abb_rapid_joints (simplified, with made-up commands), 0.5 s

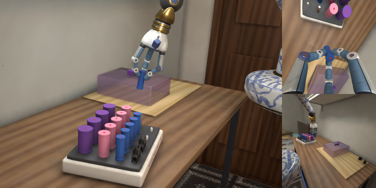R joints -53 40 -11 84 11 38 40, 487 437 180, 23 22 -95, 97 -5 22, 17, tips 0 -17 146, 14 8 146, -14 7 146. Torso joints 544. Base. Camera -3 1322 445, 46 -83 -31, -86 -50 6
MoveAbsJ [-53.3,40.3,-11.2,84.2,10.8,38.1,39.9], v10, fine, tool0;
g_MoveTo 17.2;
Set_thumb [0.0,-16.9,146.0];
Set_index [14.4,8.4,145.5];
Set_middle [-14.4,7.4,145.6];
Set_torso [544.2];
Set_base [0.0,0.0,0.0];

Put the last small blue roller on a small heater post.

MoveAbsJ [-65.4,48.6,-15.0,71.2,10.5,43.8,51.7], v300, fine, tool0;
g_MoveTo 2.3;
Set_thumb [0.0,-6.8,141.1];
Set_index [3.7,1.9,140.3];
Set_middle [-3.0,0.0,138.9];
